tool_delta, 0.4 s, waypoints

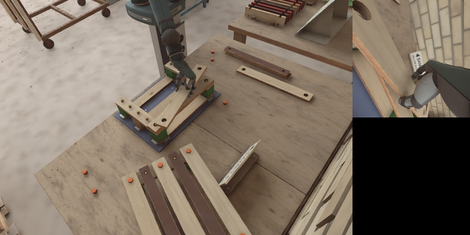R -54 728 735, -31 85 -42, 80 0 -60, 33, tips 16 14 124, 15 80 125, 7 44 63. Base. Camera 1738, -9 77 63, 99 12 0

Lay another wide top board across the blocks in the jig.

R500500500500500500485t501522496i501478496m500500500 B404507417
